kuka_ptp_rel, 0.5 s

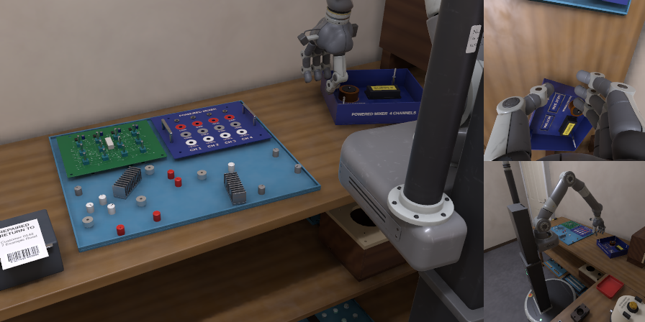R joints 3 35 -4 105 -1 36 -27, 640 -53 924, 17 2 -99, 98 8 17, 39, tips 0 -32 176, 30 30 178, 0 30 178, -30 30 178. Torso joints 788. Base. Camera -567 599 1549, 79 -28 -55, -33 -94 0

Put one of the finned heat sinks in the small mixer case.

PTP_REL {A1 -13.24, A2 -2.86, A3 1.92, A4 5.10, A5 -3.73, A6 -1.22, A7 6.58}
GRIP(39.1)
